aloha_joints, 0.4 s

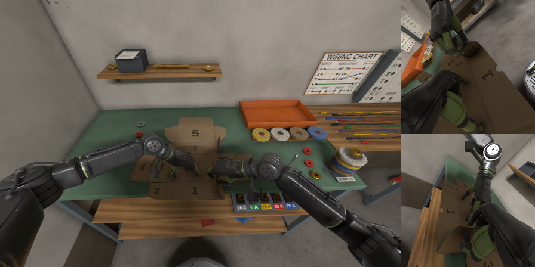R joints 21 41 -37 117 62 -57 -18, 402 -79 49, 9 21 -97, 44 87 23, 6, tips 19 34 105, 18 65 107, 6 44 75, -10 40 66, -21 39 60. L joints 63 33 -82 90 91 -51 -42, 453 40 15, 2 -1 -100, -3 100 -1, 65, tips 15 9 123, 15 -99 126, 6 -44 74, -10 -40 66, -21 -39 60. Torso joints 471. Base. Camera 102 -4 594, 72 -3 -69, -5 -100 0
[1.099, 0.583, -1.440, 1.569, 1.588, -0.897, -0.731, 0.67, 0.015, 0.009, 0.123, 0.015, -0.099, 0.126, 0.006, -0.044, 0.074, -0.010, -0.040, 0.066, -0.021, -0.039, 0.060, 0.374, 0.712, -0.651, 2.048, 1.086, -0.990, -0.322, 0.06, 0.019, 0.034, 0.105, 0.018, 0.065, 0.107, 0.006, 0.044, 0.075, -0.010, 0.040, 0.066, -0.021, 0.039, 0.060, 0.471, 0.000, 0.000, 0.000]

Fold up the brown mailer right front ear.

[1.095, 0.570, -1.462, 1.550, 1.563, -0.905, -0.718, 0.64, 0.017, 0.008, 0.123, 0.017, -0.093, 0.127, 0.006, -0.044, 0.075, -0.010, -0.040, 0.066, -0.021, -0.039, 0.060, 0.392, 0.608, -0.743, 1.968, 0.951, -1.019, -0.285, 0.11, 0.017, 0.029, 0.107, 0.018, 0.065, 0.107, 0.006, 0.044, 0.075, -0.010, 0.041, 0.066, -0.021, 0.040, 0.059, 0.470, 0.000, 0.000, 0.000]
